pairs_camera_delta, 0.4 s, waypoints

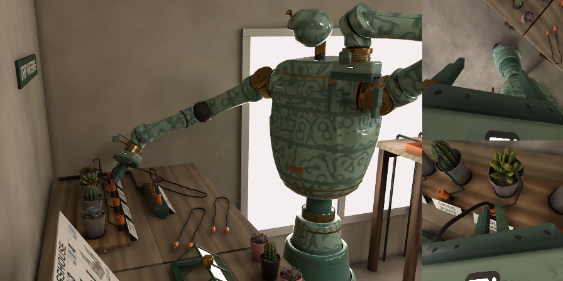R -373 150 1559, -46 83 -32, -74 -16 65, 13. L 354 -77 1014, 1 97 25, -64 -19 74, 110. Base. Camera 613, -1 -97 -25

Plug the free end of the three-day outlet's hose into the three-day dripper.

R: position x=+0 y=-1 z=-1 rotation rx=-0.5 ry=+0.0 rz=+0.1 grip=+24 | L: position x=+0 y=+0 z=+0 | base forward=+0 left=+0 turn_left=+0.0
